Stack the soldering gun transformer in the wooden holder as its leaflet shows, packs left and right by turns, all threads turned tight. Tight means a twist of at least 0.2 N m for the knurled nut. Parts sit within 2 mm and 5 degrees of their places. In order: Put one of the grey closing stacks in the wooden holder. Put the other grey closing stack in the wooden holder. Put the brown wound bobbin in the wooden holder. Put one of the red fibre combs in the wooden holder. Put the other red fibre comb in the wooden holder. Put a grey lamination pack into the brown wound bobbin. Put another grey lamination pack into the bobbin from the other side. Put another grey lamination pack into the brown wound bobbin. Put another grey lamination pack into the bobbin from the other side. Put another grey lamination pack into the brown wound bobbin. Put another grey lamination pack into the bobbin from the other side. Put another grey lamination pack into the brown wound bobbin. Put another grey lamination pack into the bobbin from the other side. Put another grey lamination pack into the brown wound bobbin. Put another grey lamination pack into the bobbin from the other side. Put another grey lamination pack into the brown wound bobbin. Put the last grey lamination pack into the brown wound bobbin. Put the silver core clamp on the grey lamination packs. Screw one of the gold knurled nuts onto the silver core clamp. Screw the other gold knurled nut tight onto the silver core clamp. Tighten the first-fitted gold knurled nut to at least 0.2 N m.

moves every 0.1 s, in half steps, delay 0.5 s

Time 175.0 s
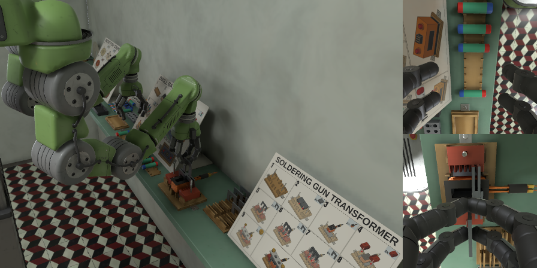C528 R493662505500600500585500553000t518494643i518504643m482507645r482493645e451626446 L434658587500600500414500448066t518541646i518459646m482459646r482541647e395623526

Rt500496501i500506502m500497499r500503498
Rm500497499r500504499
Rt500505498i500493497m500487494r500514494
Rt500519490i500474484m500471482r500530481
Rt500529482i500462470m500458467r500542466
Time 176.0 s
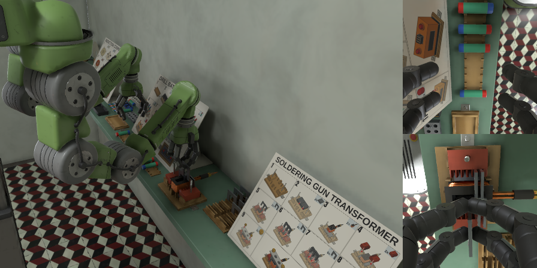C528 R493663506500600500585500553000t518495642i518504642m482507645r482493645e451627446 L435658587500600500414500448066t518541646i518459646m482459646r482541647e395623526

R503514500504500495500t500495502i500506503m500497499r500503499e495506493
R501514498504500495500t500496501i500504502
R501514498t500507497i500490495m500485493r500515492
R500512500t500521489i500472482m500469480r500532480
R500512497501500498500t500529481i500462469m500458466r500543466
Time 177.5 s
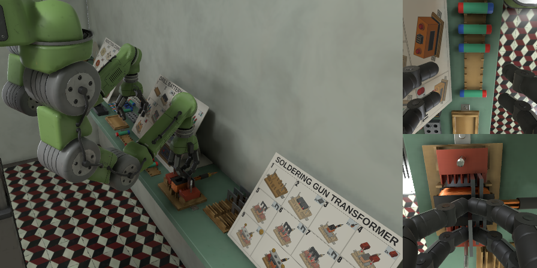C528 R494673506503600500585498553000t518492643i518505643m482508646r482493646e450632445 L435658587500600500414500448066t518541646i518459646m482459646r482541647e395623526

Rt500521487i500471479m500464474r500537474
Rt500514492i500479487m500471482r500529482
Rt500507496i500488493m500480489r500521489
Rt500500499i500497499m500489495r500511495
Rt500494502i500506503m500497499r500503499
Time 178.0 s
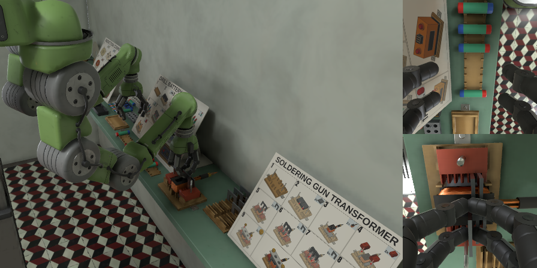C528 R494673506503600500585498553000t518494642i518504642m482507645r482493645e450632445 L435658587500600500414500448066t518541646i518459646m482459646r482541647e395623526

Rm500497499
hold
Rt500510496i500486493m500481491r500519491
Rt500523487i500469479m500466477r500534477
Rt500529482i500462470m500458467r500542467
Rt500521487i500471479m500464474r500536474
Rt500514492i500479487m500471482r500529482
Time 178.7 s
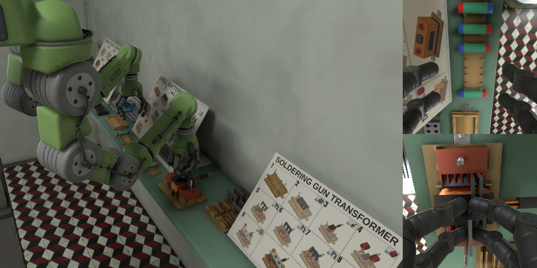C528 R494673506503600500585498553004t518489644i518509645m482508646r482492646e450632445 L435658587500600500414500448066t518541646i518459646m482459646r482541647e395623526

Rt500507496i500488493m500480489r500521489
Rt500500499i500497499m500489495r500511495
Rt500494502i500506503m500497499r500503499
hold
R500498497t500498501i500503502m500494498r500506498
Rt500514493i500482489m500476487r500524487
Rt500526485i500465475m500462473r500538473
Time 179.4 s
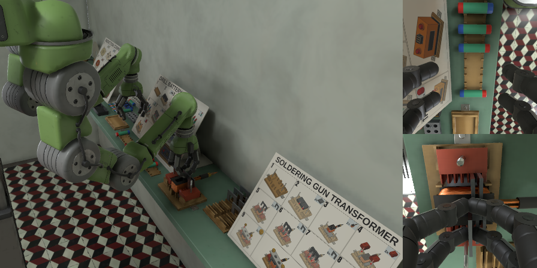C528 R494673506503600500585498553000t518494642i518504643m482507645r482493646e450632445 L435658587500600500414500448066t518541646i518459646m482459646r482541647e395623526

Rt500526483i500465472m500459468r500541467
Rt500518489i500474482m500466476r500534476
Rt500511493i500482489m500474484r500526484
Rt500504498i500491496m500482491r500518491
Rt500497501i500501501m500492497r500508497
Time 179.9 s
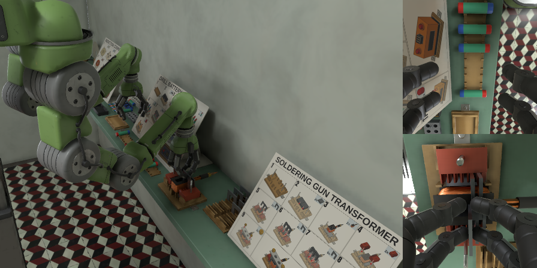C528 R494673506503600500585497553000t518493642i518504643m482507646r482493646e450632445 L435658587500600500414500448066t518541646i518459646m482459646r482541647e395623526

Rt500494502i500507503m500497499r500503499
Rt500494502i500507503m500498499r500503499
Rt500494502i500507503m500500499r500500499
Rt500495502i500507502m500503500r500496500
Ri500506501m500504500r500495500
Ri500504500m500504500r500495500
Rt500500501i500502501r500497501
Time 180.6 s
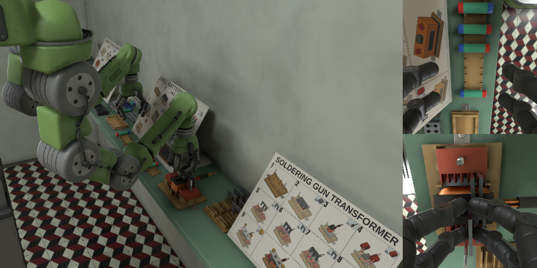C528 R494673506503600500585498553005t518489644i518509645m482509646r482492646e450632445 L435658587500600500414500448066t518541646i518459646m482459646r482541647e395623526

R500500497i500500501r500499500
Rt500501500i500499500
Rt500501500i500498500
Rt500502500i500498500
hold
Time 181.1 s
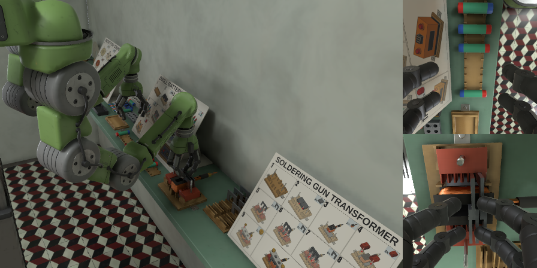C528 R494673506503600500585497553016t518484646i518516646m482513646r482487646e450632445 L435658587500600500414500448066t518541646i518459646m482459646r482541647e395623526

Ri500499500
hold
R502484494i500499500
R506458490500500497500
R524448476500500494500i500500501
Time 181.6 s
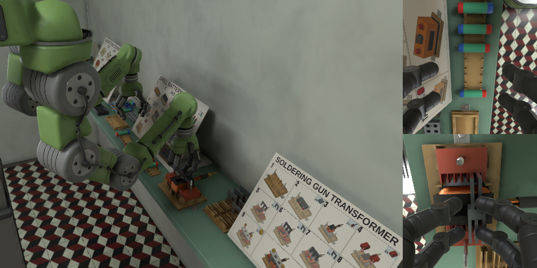C528 R494673506503600500585497553011t518486646i518513646m482514646r482487646e450632445 L435658587500600500414500448066t518541646i518459646m482459646r482541647e395623526

R551456454499500489500i500501500
R569470439498502485500i500501500e508484478 Le502502501
R578482432499502483500e508494475
R579492431499502483500e510506477
R579498431499502483500e507512477
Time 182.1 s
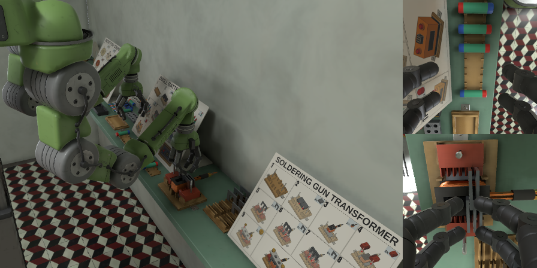C528 R497666504505600500585496553010t518486646i518512647m482514646r482487646e451629445 L435658587500600500414500448066t518541646i518459646m482459646r482541647e395623526

R579502431500502482500
R578506432499502480500
R575520435499502480500
R569538439499502483500
R552552452499502489500
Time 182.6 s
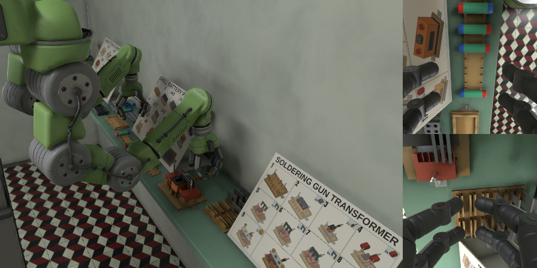C528 R518661487520598499584484552011t518486646i518513647m482514646r482487646e453629439 L435658587500600500414500448066t518541646i518459646m482459646r482541647e395623527

R528556474499500492500
R508544491
R498520499
hold
hold
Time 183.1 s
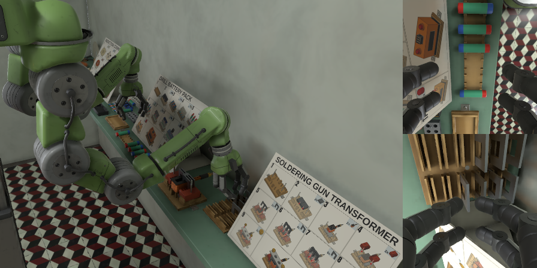C528 R538669471533594498582472550011t518486646i518513647m482514646r482487646e455634433 L435658587500600500414500448066t518541646i518459646m482459646r482541647e395623527

hold
hold
R505512497
R510526495
R508530494
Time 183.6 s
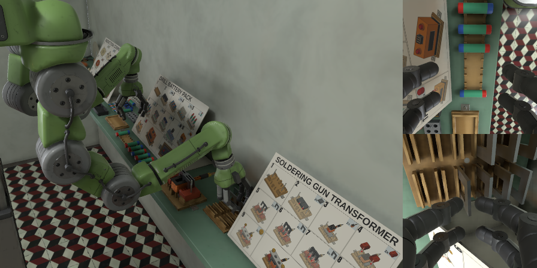C528 R539675470535594498581471551011t518486646i518513647m482514646r482487646e453637432 L435658587500600500414500448066t518541646i518459646m482459646r482541647e395623527

R502524494t500502500i500497500m500498500r500502500
R501514496t500504500i500495500m500496500r500504500
Rt500504500i500495500r500504500
Rt500504500i500495500m500496500r500505500 L498498499
Rt500504500i500495500m500496500r500505500
Rt500499500i500500499m500496500r500505500
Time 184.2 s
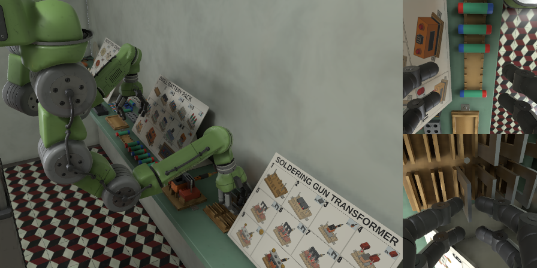C528 R541680469535594498581471551011t518486646i518513647m482514646r482487646e453638432 L435658587500600500414500448066t518541646i518459646m482459646r482541647e395623527

Rt500499500i500500499m500496500
Rt500508497i500488495m500492496r500509496
Rt500521490i500471484m500475485r500526484
R500498500500500503500t500531481i500458470m500462471r500539470
R502494501490500518500t500532478i500456465m500459467r500541466
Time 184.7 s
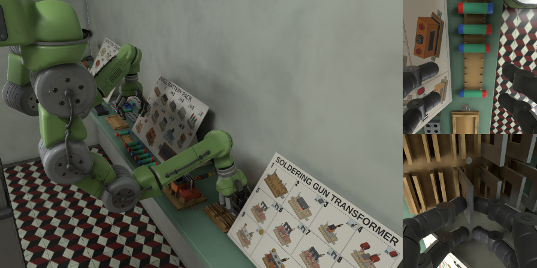C528 R541681469535594498581471551002t518491647i518508648m482508646r482493647e453638432 L435658587500600500414500448066t518541646i518459646m482459646r482541647e395623527

R506488502480500533500
R508482507477500538500m500460468
R505476507478500537500
R496450507486500522500
R485426508
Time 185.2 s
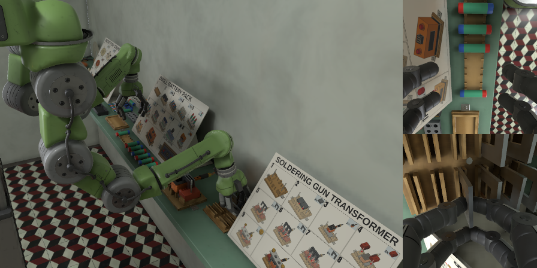C528 R541681469533595497582473551000t518493646i518506646m482505645r482496645e457636433 L435658587500600500414500448066t518541646i518459646m482459646r482541647e395623527

R464420519
R446426535501500498500
R431448549
R420470558501500498500
R416488560
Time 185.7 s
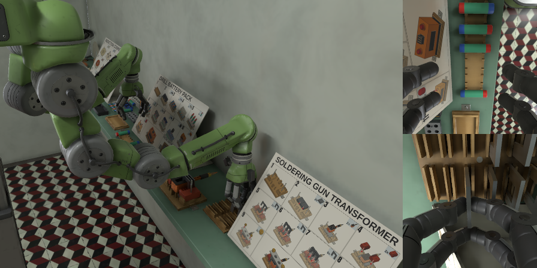C528 R541673470506598480585505553000t518493646i518506646m482505645r482496645e471623443 L435658587500600500414500448066t518541646i518459646m482459646r482541647e395623526

R413494560501502498500
R413498560
R412500559501500498500
R413502560
R418506558503500500500
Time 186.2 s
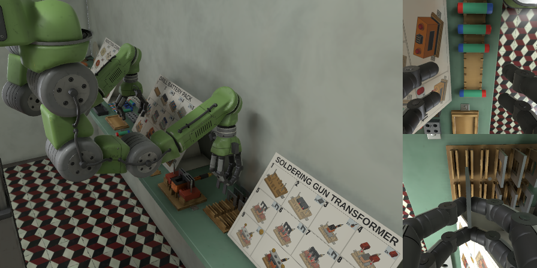C528 R524659482508598482585503553000t518493646i518506646m482505645r482496645e462620446 L435658587500600500414500448066t518541646i518459646m482459646r482541647e395623527

R432512547503500500500
R451516532
R473510516
hold
hold
